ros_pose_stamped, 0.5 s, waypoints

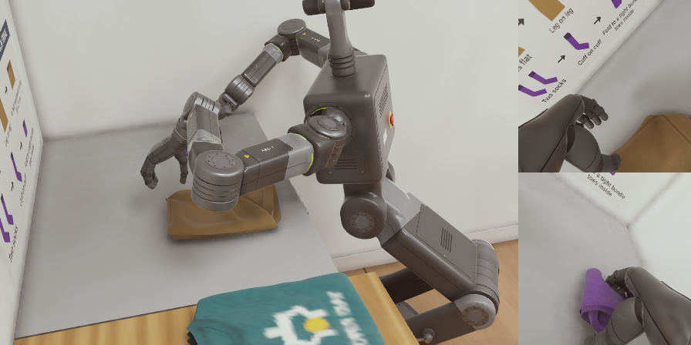R 513 -136 820, 10 1 -99, 99 14 10, 84, tips 15 -3 124, 21 96 125, 4 97 125, -12 96 121, -27 95 107. L 442 259 932, 0 0 -100, -96 -27 0, 56, tips 15 -11 124, 21 -83 125, 4 -83 125, -13 -83 122, -28 -85 109. Base. Camera -231 1507 1746, 28 -82 -50, -95 -30 -5
right_pose: {position: {x: 0.5131, y: -0.1361, z: 0.8204}, orientation: {x: 0.656, y: 0.753, z: 0.039, w: 0.034}}
right_gripper: {position: 0.0840}
right_thumb: {thumb_x: 0.0148, thumb_y: -0.0026, thumb_z: 0.1245}
right_index: {index_x: 0.0213, index_y: 0.0958, index_z: 0.1252}
right_middle: {middle_x: 0.0039, middle_y: 0.0968, middle_z: 0.1252}
right_ring: {ring_x: -0.0122, ring_y: 0.0965, ring_z: 0.1214}
right_little: {little_x: -0.0271, little_y: 0.0952, little_z: 0.1069}
left_pose: {position: {x: 0.4425, y: 0.2586, z: 0.9323}, orientation: {x: 0.796, y: -0.605, z: 0.001, w: 0.002}}
left_gripper: {position: 0.0561}
left_thumb: {thumb_x: 0.0146, thumb_y: -0.0115, thumb_z: 0.1245}
left_index: {index_x: 0.0211, index_y: -0.0825, index_z: 0.1252}
left_middle: {middle_x: 0.0040, middle_y: -0.0826, middle_z: 0.1248}
left_ring: {ring_x: -0.0128, ring_y: -0.0832, ring_z: 0.1217}
left_little: {little_x: -0.0276, little_y: -0.0852, little_z: 0.1094}
base: {forward: 0.0000, left: 0.0000, turn_left: 0.000}

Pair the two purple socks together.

right_pose: {position: {x: 0.5130, y: -0.1357, z: 0.8179}, orientation: {x: 0.657, y: 0.752, z: 0.038, w: 0.033}}
right_gripper: {position: 0.0643}
right_thumb: {thumb_x: 0.0149, thumb_y: 0.0031, thumb_z: 0.1239}
right_index: {index_x: 0.0213, index_y: 0.0900, index_z: 0.1253}
right_middle: {middle_x: 0.0039, middle_y: 0.0908, middle_z: 0.1251}
right_ring: {ring_x: -0.0124, ring_y: 0.0909, ring_z: 0.1213}
right_little: {little_x: -0.0277, little_y: 0.0930, little_z: 0.1084}
left_pose: {position: {x: 0.4426, y: 0.2584, z: 0.9323}, orientation: {x: 0.796, y: -0.605, z: 0.001, w: 0.001}}
left_gripper: {position: 0.0562}
left_thumb: {thumb_x: 0.0146, thumb_y: -0.0113, thumb_z: 0.1245}
left_index: {index_x: 0.0210, index_y: -0.0820, index_z: 0.1252}
left_middle: {middle_x: 0.0040, middle_y: -0.0828, middle_z: 0.1249}
left_ring: {ring_x: -0.0127, ring_y: -0.0829, ring_z: 0.1217}
base: {forward: 0.0002, left: 0.0000, turn_left: 0.000}
